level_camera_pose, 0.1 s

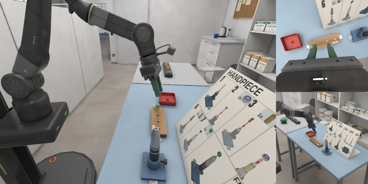R 85 256 515, 31 95 -10, -31 0 -95, 36. Camera 1254, 0 45 89, 100 0 0
R521564379531595490469500405036

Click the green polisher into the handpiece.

R523572388538592497490500400036
